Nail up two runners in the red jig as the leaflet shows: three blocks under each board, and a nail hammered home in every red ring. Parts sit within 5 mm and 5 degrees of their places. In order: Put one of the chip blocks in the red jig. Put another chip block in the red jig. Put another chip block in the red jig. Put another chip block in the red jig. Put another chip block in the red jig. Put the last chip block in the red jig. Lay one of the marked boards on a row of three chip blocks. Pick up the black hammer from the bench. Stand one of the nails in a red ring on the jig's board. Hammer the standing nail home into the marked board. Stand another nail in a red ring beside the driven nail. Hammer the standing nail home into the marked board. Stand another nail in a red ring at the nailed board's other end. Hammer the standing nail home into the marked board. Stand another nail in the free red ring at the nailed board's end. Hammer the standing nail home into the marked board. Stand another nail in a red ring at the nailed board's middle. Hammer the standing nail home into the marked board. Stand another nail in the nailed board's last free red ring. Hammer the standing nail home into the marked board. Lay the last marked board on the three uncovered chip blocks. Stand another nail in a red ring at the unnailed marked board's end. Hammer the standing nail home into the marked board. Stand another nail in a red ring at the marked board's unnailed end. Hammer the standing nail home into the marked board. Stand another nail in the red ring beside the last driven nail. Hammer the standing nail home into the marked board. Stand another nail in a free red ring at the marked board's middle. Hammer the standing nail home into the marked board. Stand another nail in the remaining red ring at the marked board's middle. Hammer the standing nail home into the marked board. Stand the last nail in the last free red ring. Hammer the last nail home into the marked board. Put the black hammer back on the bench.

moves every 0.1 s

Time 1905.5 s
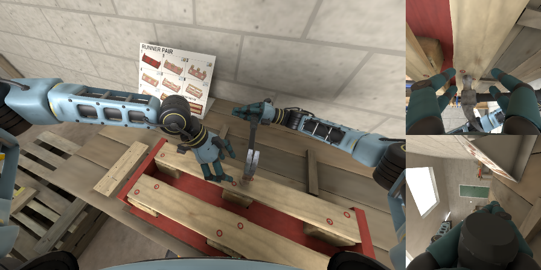C551 R534601365403496524499599513000t518527624i519539641m481511640r481489640e605569284 L516597301556582488521500598060t519538631i519462631m481462631r481538631e411537294 E500550

R514373509459498509500i500450492e522439492
R523309515439495516500i500446490e516412495
R516366508455496512500i500445488m500496500e506441498
R498497496496499500500t500531464i500444486m500492499e498498502
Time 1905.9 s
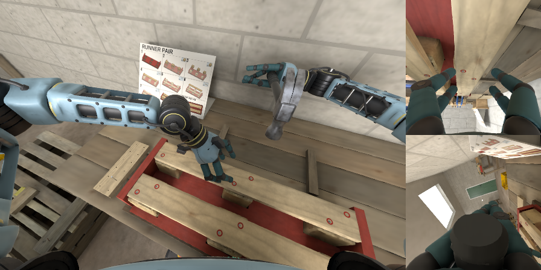C551 R540554369403496523487592464000t518525626i519536641m481517640r481490640e611548282 L516597301557582488521500598060t519538631i519462631m481462631r481538631e411537295 E500550

R483625486537503489500i500442485e491556506
R476691481561505483500i500441484m500495499e475591510
R483633483544505488500m500498500e480565506
R498500495499502499500i500441483e503500499
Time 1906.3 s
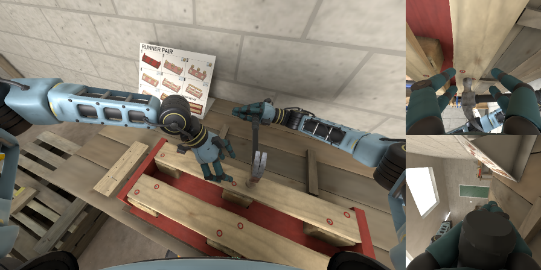C551 R534601364403496524499599513000t518524626i519535641m481511640r481489640e605569284 L516597301556582488521500598060t519538631i519462631m481462631r481538631e411537294 E500550

R513373509459498509500i500440483e521439494
R523308515439496516500t501532463i500440482e517413495
R516365509455497512500i500450488m500495499e506441499
R499498496496499500500i500456491m500493499e499498501 Le499502500
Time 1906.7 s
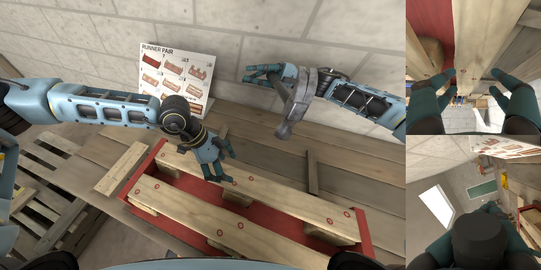C551 R540554369403496524487592464000t519523627i519533641m481517641r481490640e611548282 L516597301557582488521500598060t519538631i519462631m481462631r481538631e411537295 E500550

R483626486538503488500i500453490m500492499e491556506
R476691481561505483500i500449488e475590510
R483632483i500446487m500497499e480565505
R498498495499501500500i500444485e502500499
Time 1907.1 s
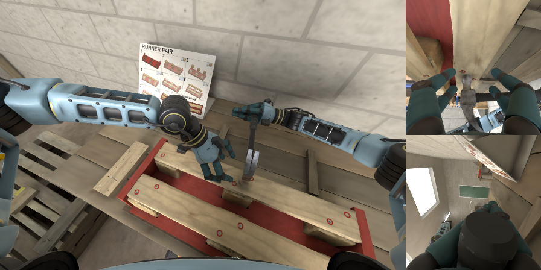C551 R535596365403496524498600509000t519525626i519535641m481514640r481490640e605570284 L516597301556582488521500598060t519538631i519462631m481462631r481538631e411537294 E500550

R514373508459497509500i500441484m500499500e521439493
R523310515439495515500i500440483m500499500e516412495
R515366508454496512500i500450488e506441499
R498498496496500500500i500448487m500488498e500498501 Le501501501
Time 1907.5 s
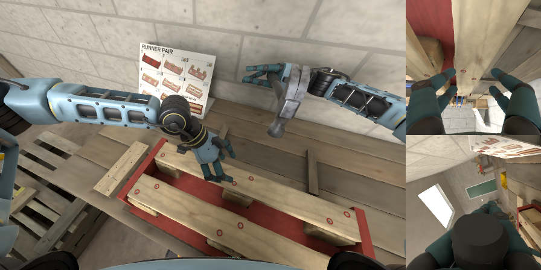C551 R540554369403496523488592464000t519523627i519533641m481517641r481489640e611548282 L516597301557582488521500598060t519538631i519462631m481462631r481538631e411537295 E500550

R483626486537503489500t500532463i500446485m500490498e491556506
R476692481561505483500i500443484m500496499e475591509
R483633483544504488500i500441483m500499500e479566506
R498499496499502499500i500441482m500500501e503500498
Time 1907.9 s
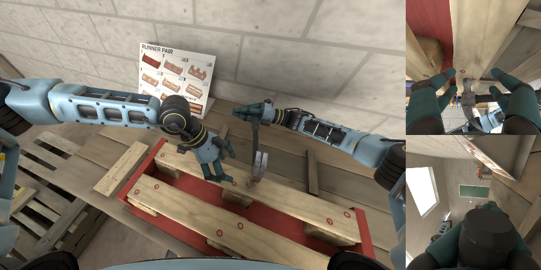C551 R534601364403496524499599513000t519524626i519534641m481510640r481489640e605570284 L516597301556582488521500598060t519538631i519462631m481462631r481538631e411537294 E500550

R510419506472500505500e517458496
R513438509474500503500e509466502
R509488508486500499500m500498500e496490508
R504512506t499532463m500495499e493501508
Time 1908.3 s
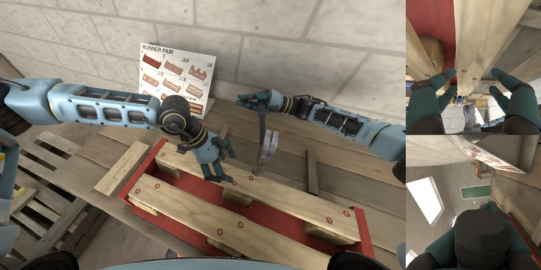C551 R538585368403499524496599489000t519523627i519533641m481516641r481490640e609560284 L516597302557582488521500598060t519538631i519462631m481462631r481538631e411537295 E500550

Rm500496499e496501505
Rm500492499
Rm500491498
Rm500490498
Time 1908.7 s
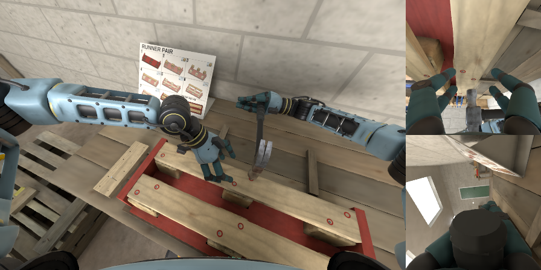C551 R538587368403499525497600491000t518523627i519533641m481518641r481490640e608561284 L516597301557582488521500598060t519538631i519462631m481462631r481538631e411537294 E500550

R499489498495500501500m500490498
R498473499495499503500m500491498
R503428503482498507500m500491498e505472499
R511369510460497512500t500532463m500490498e502445501
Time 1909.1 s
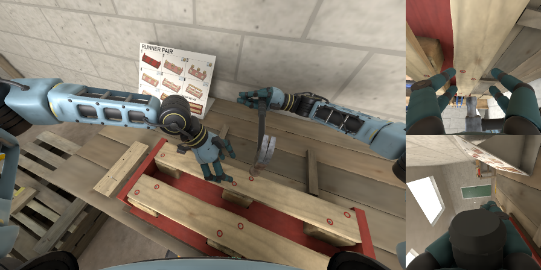C551 R538582368403497524495599490000t518523627i519533641m481514640r481490640e609558283 L516597301556582488521500598060t519538631i519462631m481462631r481538631e411537294 E500550

R510395507464497510500m500489498e501457500
R496506495498500499500m500488498e498503502
R483628485536503488500m500489498e491556506
R476692482560505483500m500500501e474590509
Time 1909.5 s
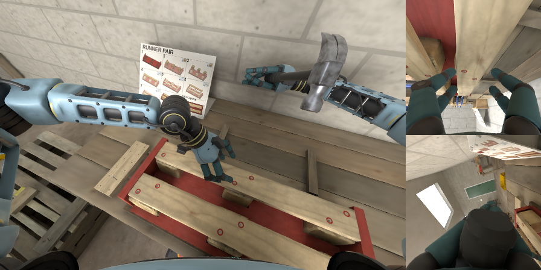C551 R539569369403496523492597479000t518523627i519533641m481504638r481489640e610555284 L516597302557582488521500598060t519538631i519462631m481462631r481538631e412537295 E500550

R483634485543505488500t501532463m500504501e479566506
R498500497498502499500i500446485e503500498
R514374508458498509500i500443484m500503500e522438494
R523310514439495515500i500442482m500504501e516411496
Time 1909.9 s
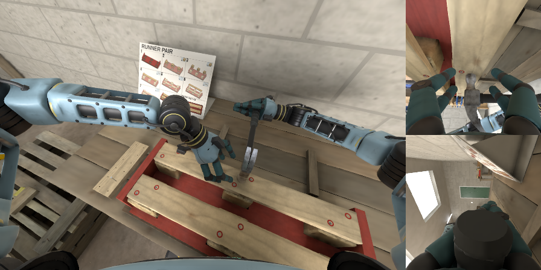C551 R537585368403497525496600497000t519523627i519532641m481518641r481489640e608562283 L516597301557582488521500598060t519538631i519462631m481462631r481538631e411537294 E500550

R516366507455496512500i500458492m500493499e506439498
R499498496495500500500t500533463i500474497m500489498e499498501 Le500500500
R483625487537503489500i500470497m500491498e491556506
R476691482560505483500i500465496m500496499e474591511
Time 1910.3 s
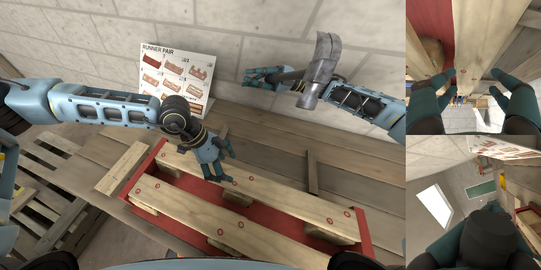C551 R539570369403497523491597478000t519527624i519539641m481510639r481489640e610554284 L516597302557582488521500598060t519538631i519462631m481462631r481538631e412537295 E500550

R483632484i500458495m500499500e479566506
R499499496499502499500i500455494e503500498
R513373508459498509500t499528466i500452493m500500501e522439493
R523308514439496516500i500449491e517411495
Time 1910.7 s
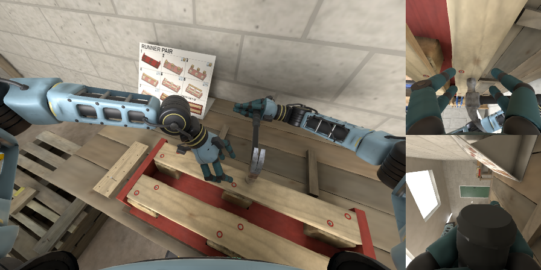C551 R537586367403497524496600496000t519526625i519537641m481517641r481489640e608562283 L516597301556582488521500598060t519538631i519462631m481462631r481538631e411536294 E500550

R515365507455497512500i500455493m500495499e507440498
R499498496496500500500i500462496m500490498e500498500 Le502501501
R483626487537504488500i500459494m500490498e492556505
R476691483561506483500i500455494m500495499e474591511
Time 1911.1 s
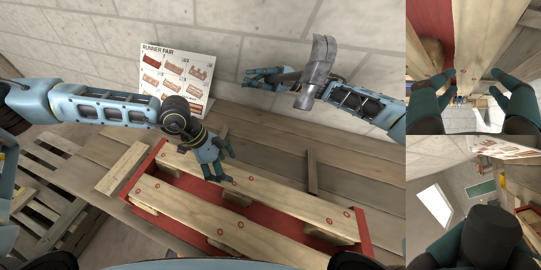C551 R540562370403496523490595470000t518527624i519539641m481512640r481489640e610555284 L516597302557582488521500598060t519538631i519462631m481462631r481538631e412537295 E500550

R483632484544505488500i500450492m500499500e479565507
R499498495499501500500t500529466i500449491m500499500e503500497
R514373507459497509500i500445489e522439493
R523308514439495515500i500442487e517411494
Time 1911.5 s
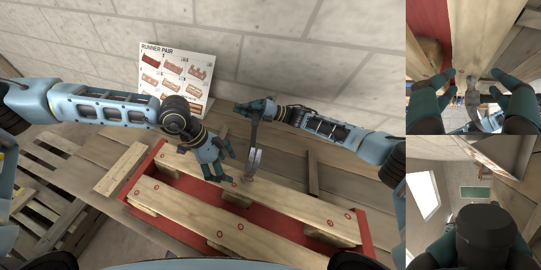C551 R537586367403497524496600496000t518525625i519536641m481518641r481489640e608562283 L516597301557582488521500598060t519538631i519462631m481462631r481538631e411536294 E500550

R516365508455496512500i500450491m500495499e506442499
R499497496496500500500i500456493m500492499e499498502
R483625487538503489500i500453491m500493499e491556505
R476690482561505483500i500450490m500495499e474590511
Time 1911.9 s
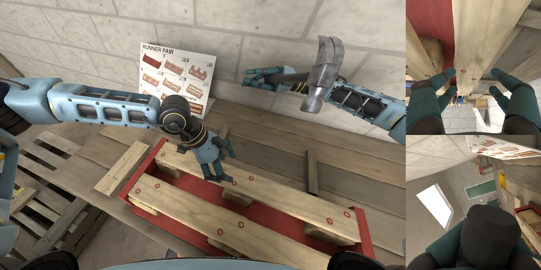C551 R539570369403496523491597478000t518525625i519537641m481513640r481490640e610554284 L516597302557582488521500598060t519538631i519462631m481462631r481538631e412537295 E500550

R483632484i500447489m500497500e479565506
R498499496499502499500i500444487e503500498
R509420504471500505500i500442485m500499500e519458493
R511437505474500503500t500531464i500441484e512466498
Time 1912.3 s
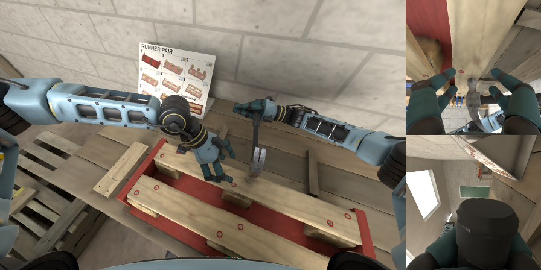C551 R536589366403497524497600499000t518525626i519535641m481515641r481489640e608563283 L516597301557582488521500598060t519538631i519462631m481462631r481538631e411536294 E500550

R507488502486500499500i500441484e500490503
R503511502i500441483m500493499e496500505
Rm500494499e496501504
Ri500440482m500490498
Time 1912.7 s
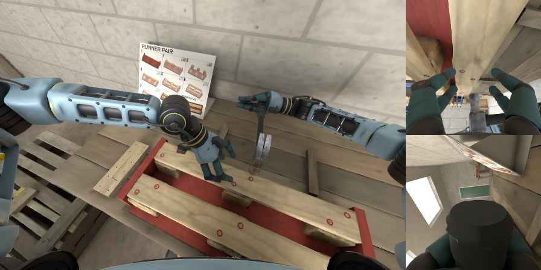C551 R538587368403500524497599490000t518524626i519534641m481518641r481490640e608560283 L516597301556582488521500598060t519538631i519462631m481462631r481538631e411536294 E500550

hold
Rm500489498
L495499498t500488500i500512500m500512500r500488500
Rm500492498 L486500497500500501500
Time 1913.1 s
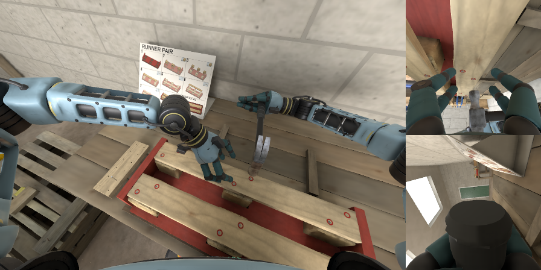C551 R538586368403500524497600491000t518524626i519534641m481515640r481490640e608560284 L516597301556582488521500598055t519536631i519464631m481464631r481536631e411536294 E500550

Rt501532464m500491498 L471499494500499503500t500488500i500512500m500512500r500488500
Rm500491498 L455499491501499505500t500488500i500512500m500512500r500488500
Rm500491498 L443498489501498506500t500488500i500512500m500512500r500488500
Rt500532464m500488497 L437498487501498506500t500497499i500505499m500505499r500494499
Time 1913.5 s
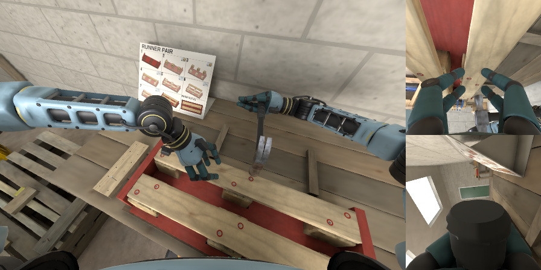C551 R538586368403500524497600491000t519524627i519533641m481512640r481490640e608560284 L503597299553584490519500598023t519519631i519479631m481479631r481521631e400536287 E500550

Rm500491498 L435498487500498507500t500489496i500518494m500518494r500482494e454504457
Rm500491498 L435498487500499507500t500497499i500504499m500505499r500495499e456506452
L435498487500499507500t500488496i500516494m500516494r500484494e461509448
L435499486501499507500t500502502i500496503m500496503r500504503
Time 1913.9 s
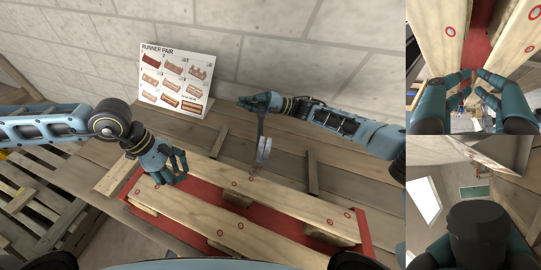C551 R538586368403500524497600491000t519524627i519533641m481510639r481490640e609560284 L480596295547588492517500599004t519511629i519490628m481491628r481509628e384539270 E500550

L436499486501498508500t500497499i500507498m500507498r500493498
Rm500491498 L436499487500498508500t500505502i500492503m500493503r500507503
L435499487500498508500t500504502i500494502r500506502
L435498488500499508500
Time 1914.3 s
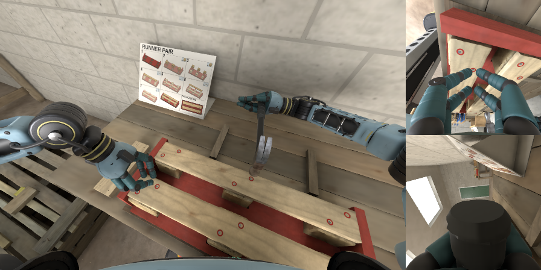C551 R538586368403500524497600491000t519523627i519533641m481510639r481490640e609560284 L458596290541591494514500599008t519513630i519489630m481489630r481511630e374547247 E500550

L435498487500499508500
L435499487500499508500
L435499487500498508500e504526449
L435499487500498508500e508524456
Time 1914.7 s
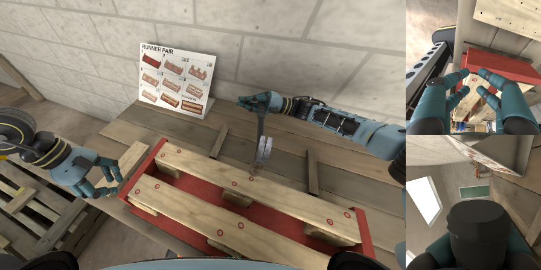C551 R538586368403500524497600491000t519523627i519533641m481510639r481490640e609561284 L438596287535594495512500599013t519515631i519486631m481486631r481514631e374557226 E500550

L436499487500498508500e510521462
L436499487500499508500
Rt499532464 L435499487500499508500e509504468
L435498487500498508500e508491470
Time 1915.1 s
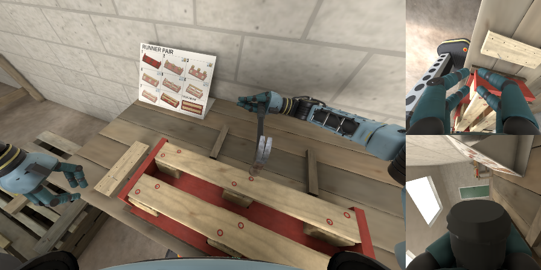C551 R538586368403500524497600491000t519523627i519533641m481510639r481490640e609561284 L413595282527596497510500600013t519515631i519486631m481486631r481514631e378563212 E500550

L435498487500498508500e507481473
L435498487500498508500e507476476
R502494500494500500500m500491498 L435498487501498508500e507473480
R506485501492501501500t500532464 L435498487501498508500
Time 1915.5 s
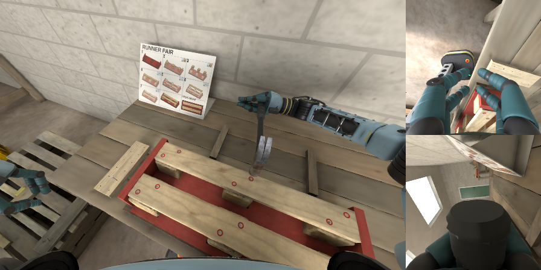C551 R538587368403500524497600491000t518523627i519533641m481510639r481490640e608560284 L393595278520598498507501600013t519515631i519486631m481486631r481514631e381557203 E500550

R512471502489503502500 L435498487501498508500e503481491
R518455503485505504500 L435498487501498508500e501485495
R523443505482507505500 L435498487501498508500
R525436506481507506500 L435498487501498508500
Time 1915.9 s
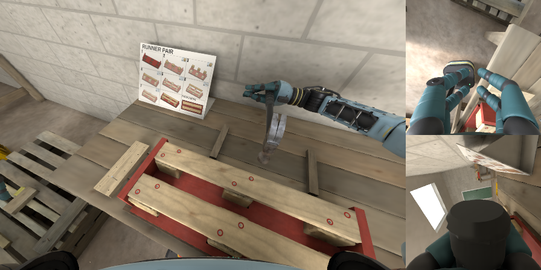C551 R543576370404499528494598483000t518523627i519533641m481510639r481490640e612555281 L370595274512599499505500600013t519515631i519486631m481486631r481514631e383551200 E500550

R521447504483506505500 L447499489500499507500
R513467502m500490498 L468499493
L487499497500500503500
Rt501532464m500492498
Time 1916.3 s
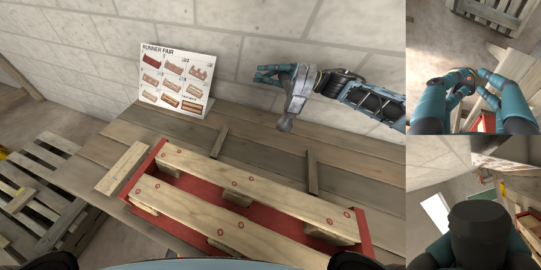C551 R550560372406499535488595470000t518524627i519533641m481510640r481490640e615550278 L354595270506600500503500600013t519515631i519486631m481486631r481514631e382549201 E500550

Rm500492498
hold
hold
hold
R500500499m500491498
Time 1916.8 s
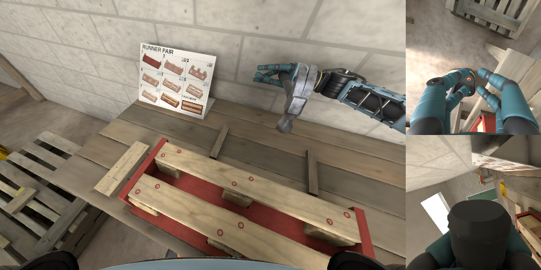C551 R550560372406498534488595470000t519524627i519533641m481510639r481490640e615550278 L354595270505600500503500600013t519515631i519486631m481486631r481514631e382549201 E500550

Rt500532464
hold
hold
Rm500490498 B500499499
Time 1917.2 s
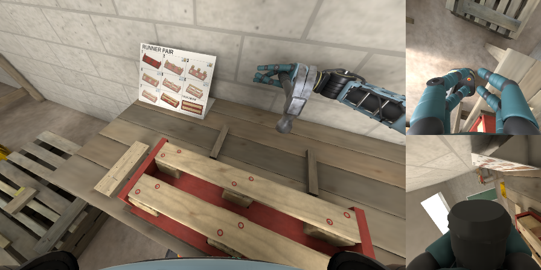C551 R550560372406498534488595470000t519523627i519533641m481511640r481490640e615550278 L354595270505600500503500600013t519515631i519486631m481486631r481514631e382549201 E500550

B499495491
Rm500489497 B496486476
Rm500489497 B493475458
R507499497m500489497 B491467444
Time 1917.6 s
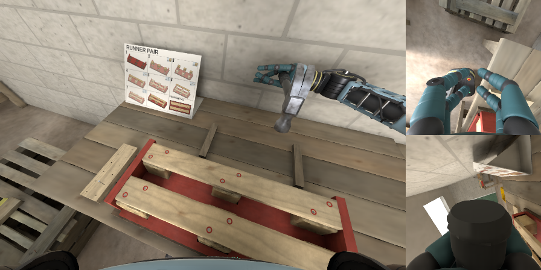C551 R550560372406499535488595470000t519524627i519533641m481510639r481490640e614550280 L355595270506600500503500600013t519515631i519486631m481486631r481514631e383549198 E500550

Rm500489498 B490462435
Rm500489497 B489460431
Rt499532464m500490498 B489461433
B490465440
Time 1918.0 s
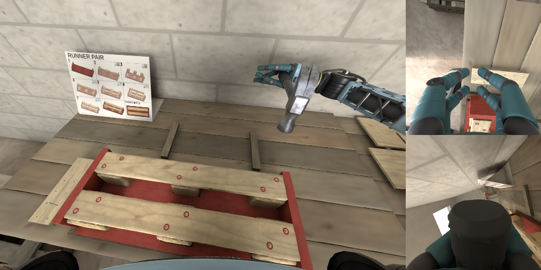C551 R550561372406498534487595470000t518523627i519533641m481510640r481490640e611550280 L353594270505600500503500600013t519515631i519486631m481486631r481514631e380549198 E500550

B492472452
R497498499495500499500m500491498 B495482468
B498492486
hold
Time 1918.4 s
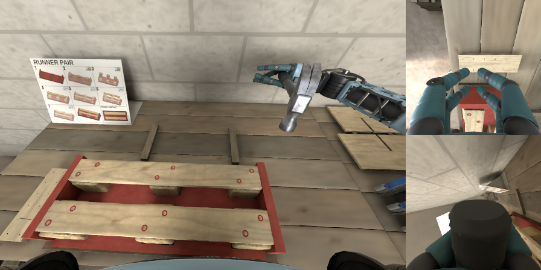C551 R549561372406498534487595470000t518523627i519533641m481512640r481490640e613550278 L353594270505600500503500600013t519515631i519486631m481486631r481514631e381549201 E500550

Rt500532464
hold
hold
Rm500488497
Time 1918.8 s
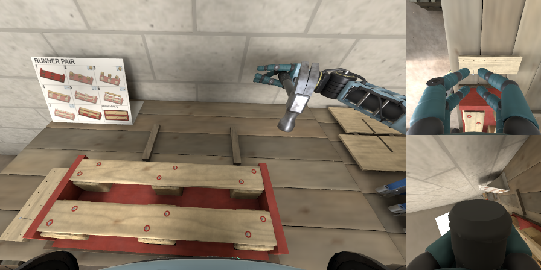C551 R550560372406499535488595470000t518523627i519533641m481512640r481490640e615550278 L354595270505600500503500600013t519515631i519486631m481486631r481514631e382549201 E500550

hold
Rm500490498
Rt501532464m500488497
hold
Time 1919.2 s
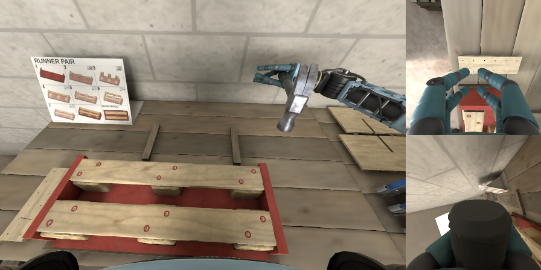C551 R550560372406499534488595470000t519523627i519533641m481510640r481490640e615550278 L354595270505600500503500600013t519515631i519486631m481486631r481514631e382549201 E500550

Rm500489498
Rm500489497
hold
Rt500532464
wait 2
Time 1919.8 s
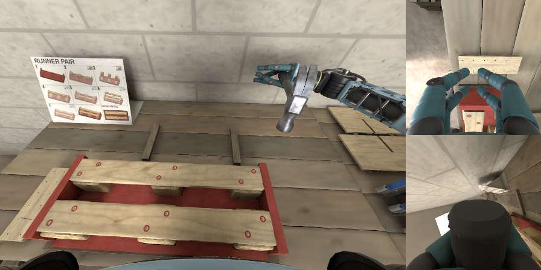C551 R550560372406499534488595470000t519523627i519533641m481508639r481490640e615550278 L354595270505600500503500600013t519515631i519486631m481486631r481514631e382549201 E500550

Rm500492498
hold
Rm500493499 L502505499
Rm500494499 L504512498
L508524498
Rm500493499 L511534497
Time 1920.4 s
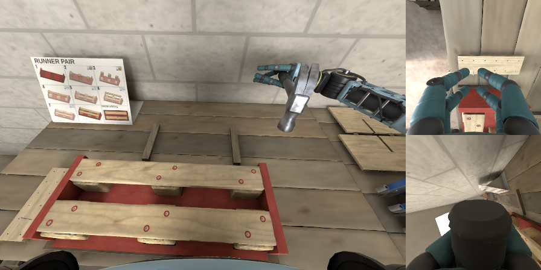C551 R550560372406499534488595470000t519523627i519533641m481513640r481490640e615550278 L355598270505600500503500600013t519515631i519486631m481486631r481514631e383549200 E500550

L513541497e502503496
Rt499532464 L514544497e502504496
L512539498e500505498
L508532498
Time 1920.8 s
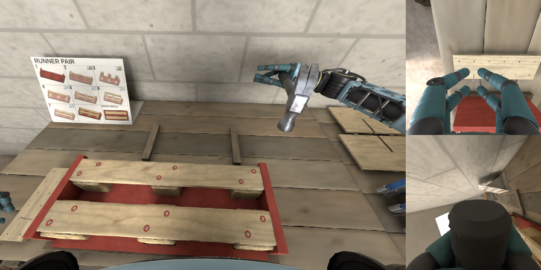C551 R550560372406499534488595470000t518523627i519533641m481514640r481490640e615550278 L359613270505600499503501600013t519515631i519486631m481486631r481514631e383550199 E500550

L504525499
Rm500490498 L501521499
Rt500532464 L500519499
L500518499
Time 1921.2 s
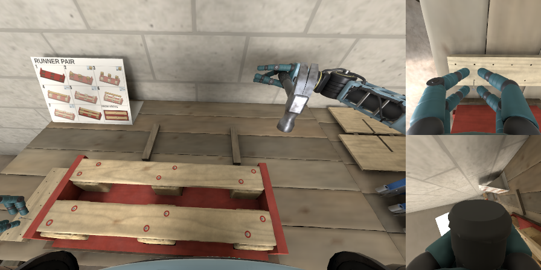C551 R550560372406499534488595470000t518523627i519533641m481513640r481490640e615550278 L360622270505600500503500600013t519515631i519486631m481486631r481514631e383550200 E500550

Rm500490498 L500513499
Rm500489498
hold
hold
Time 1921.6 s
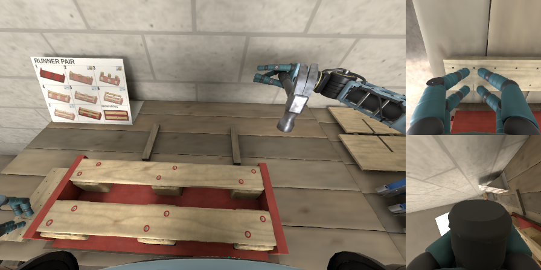C551 R550560372406499534488595470000t518523627i519533641m481514640r481490640e615550278 L360625270505600500503500600013t519515631i519486631m481486631r481514631e383551200 E500550

hold
Rt501532464
Rm500488497
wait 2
Rm500487496
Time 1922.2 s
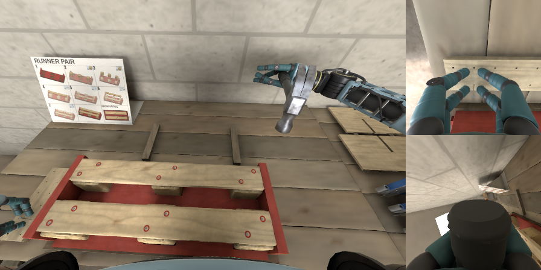C551 R550560372406499534488595470000t519523627i519533641m481510639r481490640e615550278 L360625270505600500503500600013t519515631i519486631m481486631r481514631e383551200 E500550

Rt500532464 L500500499
hold
Rm500492498 Lt500494500i500504500m500504500r500495500
hold
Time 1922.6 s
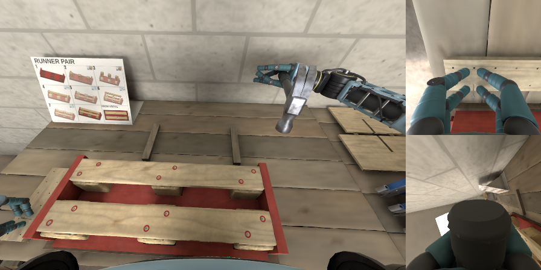C551 R550560372406499534488595470000t519523627i519533641m481506638r481490640e615550278 L360625270505600500503500600008t519512631i519487631m481487631r481512631e383551200 E500550

Lt500494500i500504500m500504500r500495500
Rm500493498 Lt500494500i500504500m500504500r500495500
Lt500495500i500504500m500504500r500495500
Li500504500m500504500r500495500
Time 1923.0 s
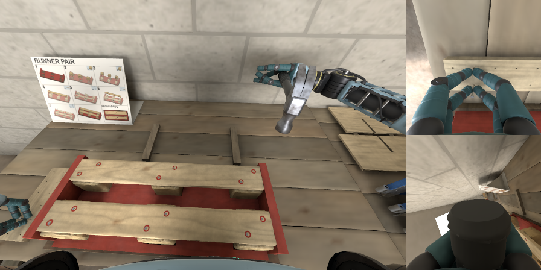C551 R550560372406499534488595470000t519523627i519533641m481507638r481490640e615550278 L360625270505600500503500600000t519506632i519491631m481491631r481508631e383551200 E500550

Rm500493499 Li500505500m500499500r500500499
Lt500497499i500502499m500502499r500497498
hold
Rt499532464m500491498 Lm500503499
Rm500491498
Rm500491498
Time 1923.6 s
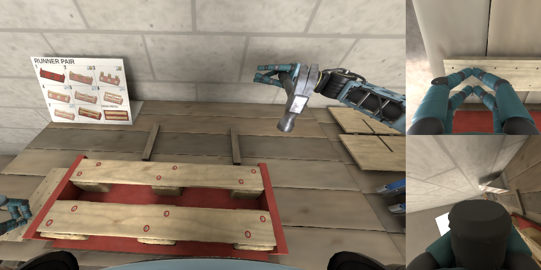C551 R550560372406499534488595470000t518523627i519533641m481512640r481490640e615550278 L360625270505600500503500600000t519504632i519491631m481491631r481508631e383551200 E500550

hold
L500497498
Rt500532464m500490498 L500493498
L500487499
L499483499e500501498
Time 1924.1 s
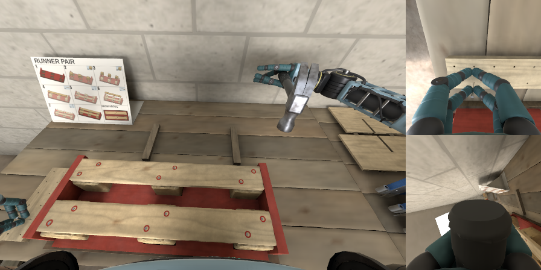C551 R550560372406499534488595470000t518523627i519533641m481513640r481490640e615550278 L360623270505600500503500600000t519504632i519491631m481491631r481508631e383550200 E500550

Rm500487497 L494484499e500502500
L486488500t500498499e498503503
L478493501
Rm500489497 L474497501
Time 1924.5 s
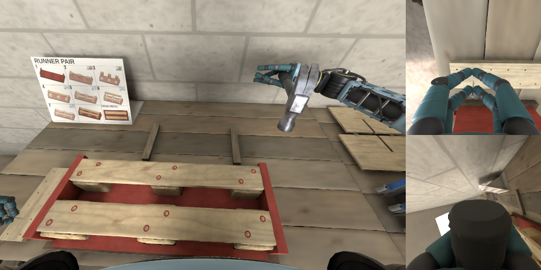C551 R550560372406499534488595470000t518523627i519533641m481510640r481490640e615550278 L355619270505600500503500600000t519504631i519491631m481491631r481508631e382551201 E500550

Rm500491497 L478502500
Rt501532464m500491497 L486505499
hold
Rm500489497 L499502499
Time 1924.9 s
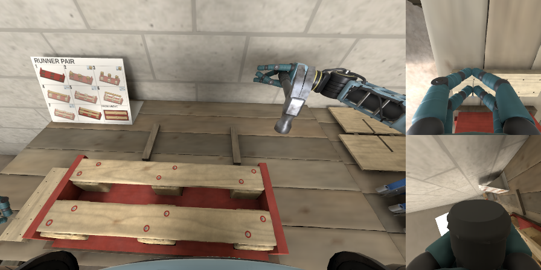C551 R550560372406499535488595470000t519523627i519533641m481508638r481490640e615550278 L350620270505600500503500600000t519504631i519491631m481491631r481508631e381551203 E500550

Rm500491497 L500500499
hold
hold
Rt500532464m500494499
hold
